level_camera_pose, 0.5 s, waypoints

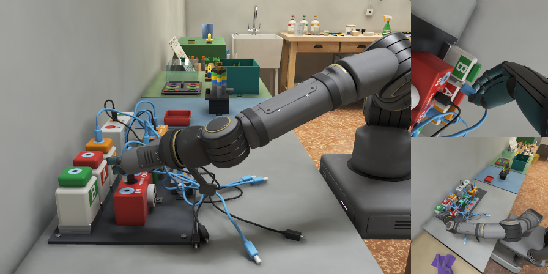R -146 281 657, -46 35 82, -87 -1 -49, 7, tips 13 30 105, 19 52 106, 4 48 106. Base. Camera 415, 0 33 94, 100 0 0
R463570414454535582413499451007t500500500i500500500m500500500 B500500500

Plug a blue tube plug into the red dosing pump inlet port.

R464575414454529584413502451000t501516494i499490497m500494498
